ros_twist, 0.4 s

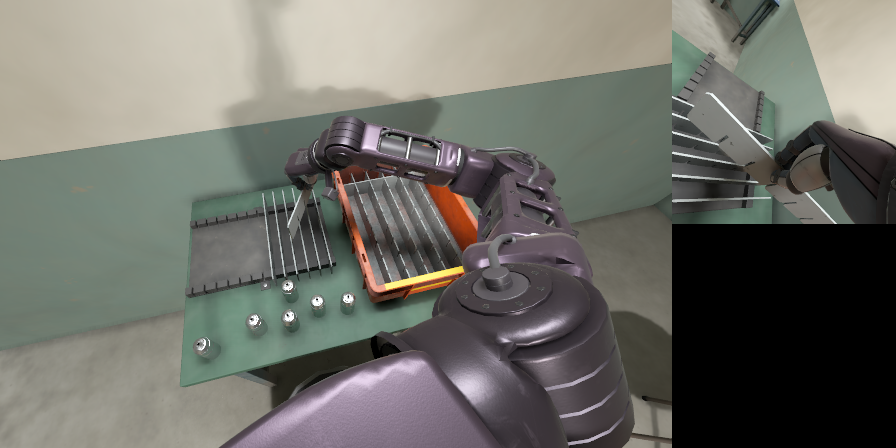R 499 -212 193, 17 -17 -97, 77 63 2, 0, tips 13 33 105, 20 44 106, 6 45 105, -8 35 47, -18 35 43. Base. Head -33 56. Camera 110 -42 660, 47 -30 -83, -55 -84 0

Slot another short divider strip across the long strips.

twist: {linear: {x: -0.025, y: -0.185, z: 0.000}, angular: {x: 0.01, y: -0.06, z: -0.70}}
gripper: {position: 0.000}
thumb: {thumb_x: 0.000, thumb_y: 0.000, thumb_z: 0.000}
index: {index_x: 0.000, index_y: 0.000, index_z: 0.000}
middle: {middle_x: 0.000, middle_y: 0.000, middle_z: 0.000}
ring: {ring_x: 0.000, ring_y: 0.000, ring_z: 0.000}
little: {little_x: 0.000, little_y: 0.000, little_z: 0.000}
cmd_vel: {linear: {x: 0.000, y: 0.000}, angular: {z: 0.000}}
head: {pan: 0.00, tilt: 0.00}
